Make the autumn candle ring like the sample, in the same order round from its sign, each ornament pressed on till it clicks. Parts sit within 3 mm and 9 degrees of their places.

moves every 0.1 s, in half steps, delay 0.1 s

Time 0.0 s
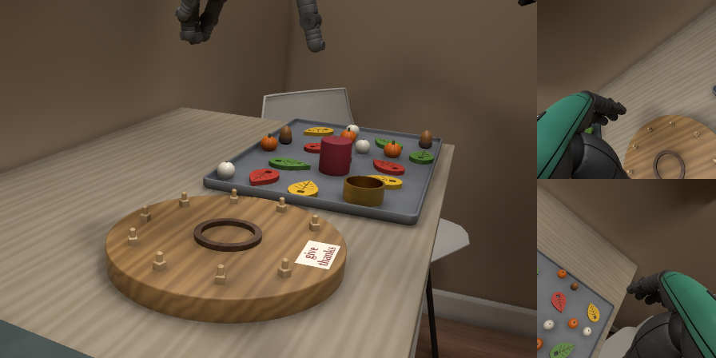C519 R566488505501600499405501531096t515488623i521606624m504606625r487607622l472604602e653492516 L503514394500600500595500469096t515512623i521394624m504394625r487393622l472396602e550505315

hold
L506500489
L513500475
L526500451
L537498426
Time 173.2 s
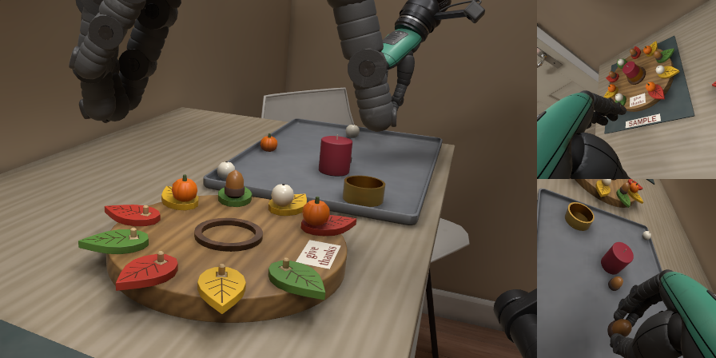C519 R556549491501600499417500444014t516531624i524559625m506561626r490541557l479540552e647467489 L502514315500600500600500492096t515512623i521394624m504394625r487393622l472396602e577496251

R416484433501514502500t500511497r500502499l500501499
R417486430500514500500
R419486429498514501500
R420488427499516503500
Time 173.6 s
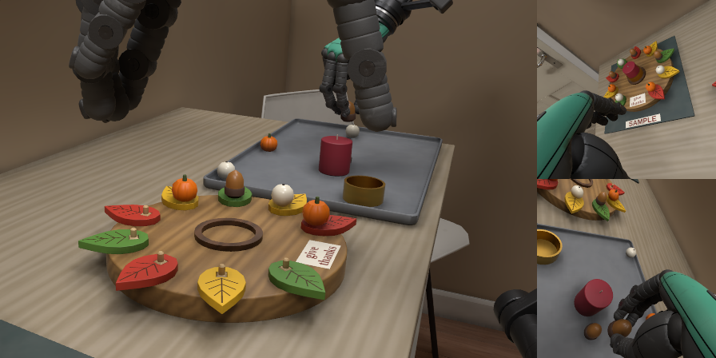C519 R538546477502600499412501453014t516531624i524559625m506561626r490543556l478542551e634463494 L502514315500600500600500492096t515512623i521394624m504394625r487393622l472396602e577496251

R422490426501514502500
R424492421500514500500
R426494420500514500500
R428494426499514503500
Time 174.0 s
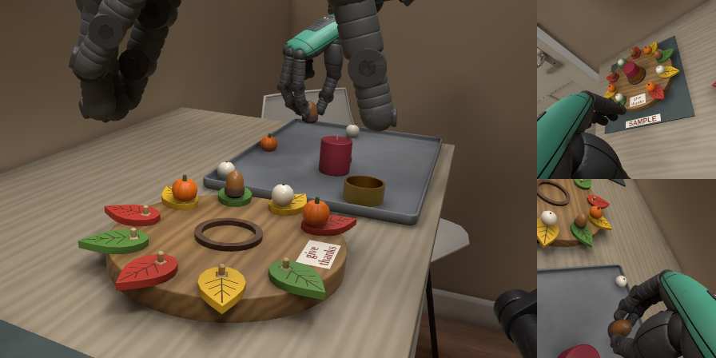C519 R522544461502600499408502462014t516531624i524559625m506561626r490543556l478542551e617469500 L502514315500600500600500492096t515512623i521394624m504394625r487393622l472396602e577496251

R438492439500514504500
R445494445501514502500e425664481
R445494434501512502500
R439496419501512502500
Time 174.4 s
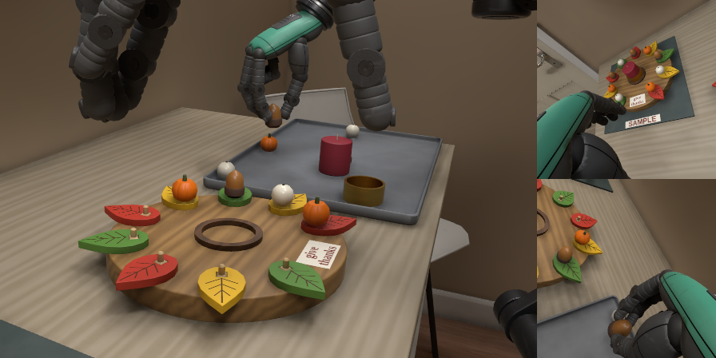C519 R508543447501600499404501471014t516531624i524559625m506561626r490543556l478542551e601503501 L502514316500600500600500492096t515512623i521394624m504394625r487393622l472396602e577496251

R435498410501512502500
R434500408500514500500
R439502408502514499500
R440504408501512502500
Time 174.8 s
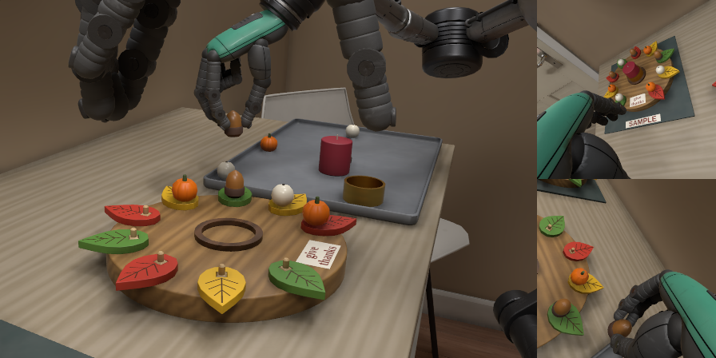C519 R495543429501600499402501481014t515531624i524559625m506561626r490543556l478542551e579522488 L502514315500600500600500492096t515512623i521394624m504394625r487393622l472396602e576496251

R442508407501512502500
R444514406501512502500
R451524412501512502500
R457534422501512502500
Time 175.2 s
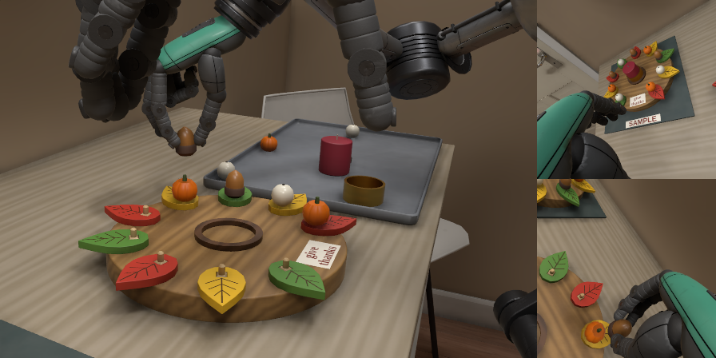C519 R482544410502600500400502491014t515531624i524559625m506561626r490543556l478542551e561527470 L502514315500600500600500492096t515512623i521394624m504394625r487393622l472396602e576496251

R471538445
R483538470498504501500e493506479
R494528490
hold
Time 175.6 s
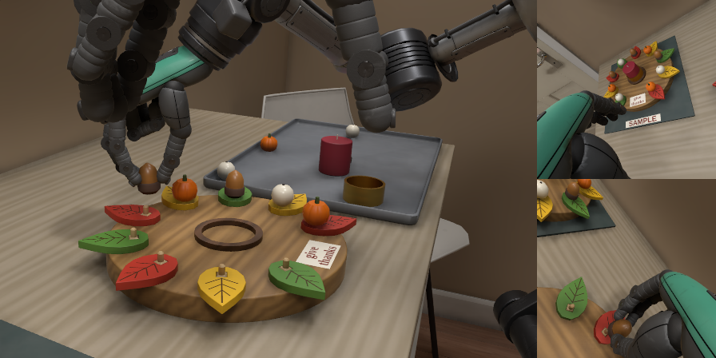C519 R475551397501600500400501497014t515531624i524559625m506561626r490543556l478542551e555529458 L502514315500600500600500492096t515512623i521394624m504394625r487393622l472396602e577496251

hold
hold
hold
R501504502500500504500
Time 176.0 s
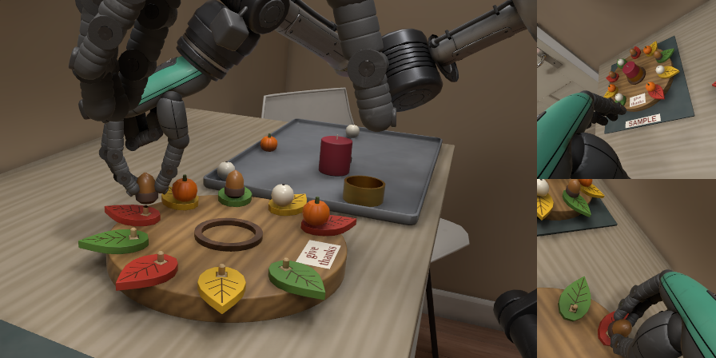C519 R475553397501600499400501497014t515531624i524559625m506561626r490543556l478542551e555529458 L502514315500600500600500492096t515512623i521394624m504394625r487393622l472396602e577496251

R501508502500500506500
R501512502
R500510500m500492496
hold
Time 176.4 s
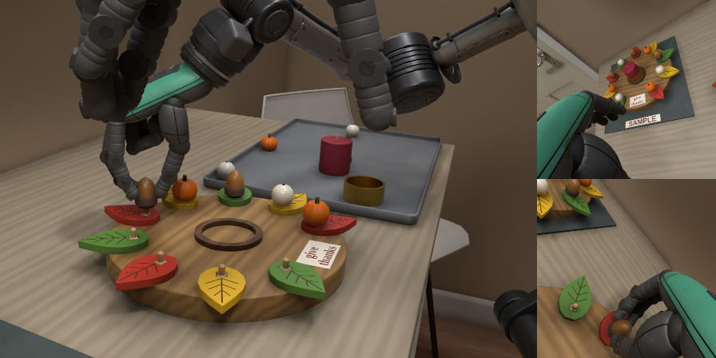C519 R475555397498600500400498497014t515531624i524559625m506561626r490543556l478542551e556530459 L502514315500600500600500492096t515512623i521394624m504394625r487393622l472396602e577496251

hold
hold
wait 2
R500502500t502520493i498490496m500488494r500499501l501500501
R500508500t503531487i497485494m499483491
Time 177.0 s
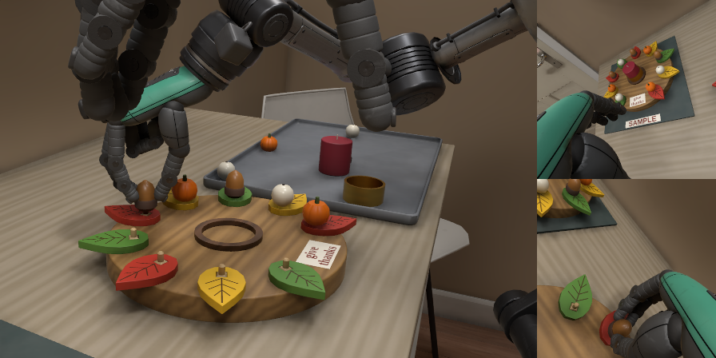C519 R475555397498600500400498497014t515531624i524559625m506561626r490543556l478542551e556530459 L502514315500600500600500492096t515512623i521394624m504394625r487393622l472396602e577496251

R502510499i497485494
R504510498t504531487m499482491r500501499
R504514500
R504518500m500482490
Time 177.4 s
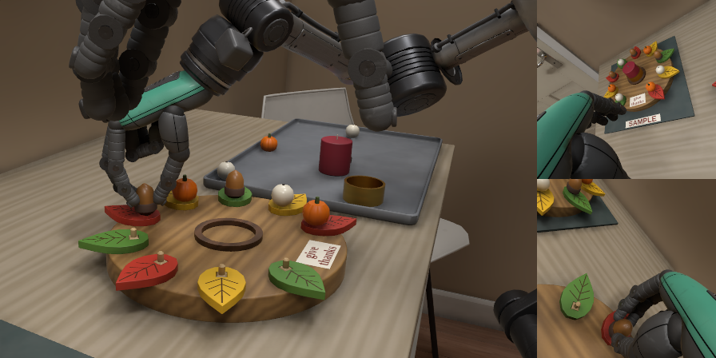C519 R475556397498600500400498497012t515532624i524558625m505561626r490543557l479542551e557531459 L502514315500600500600500492096t515512623i521394624m504394625r487393622l472396602e577496251

R506522500
R506524500
R498500501500500500500
R498500501499500498500m499483492l500500499
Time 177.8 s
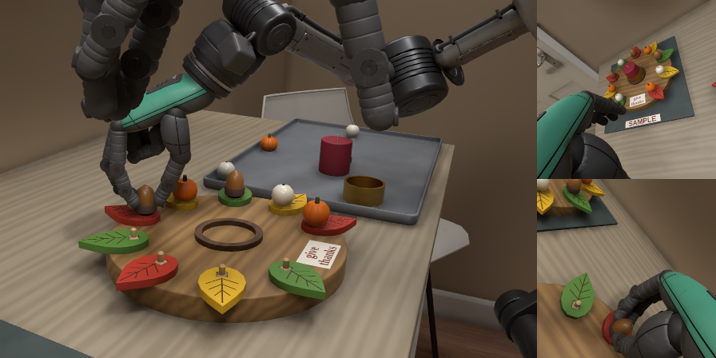C519 R475557397497600499400497498012t515533624i525559625m506562625r490543556l479542551e557531459 L502514315500600500600500492096t515512623i521394624m504394625r487393622l472396602e577496251

hold
hold
R500502500
hold
hold
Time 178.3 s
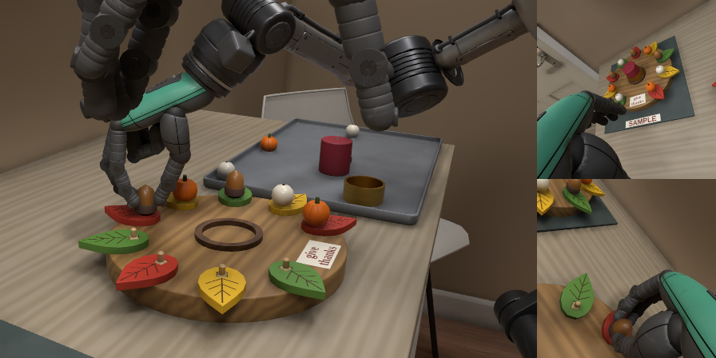C519 R475557397497600499400497498013t515532624i525558625m506562626r490543556l478542551e557531459 L502514315500600500600500492096t515512623i521394624m504394625r487393622l472396602e577496251

R500500500501498497500t503526489i497488495m499485493
R500496500t502523491i497489496m499487494
R500494500t502520493i497491497m500488495
Rt502518494m500489495
Rt502517495i498492497m500490496
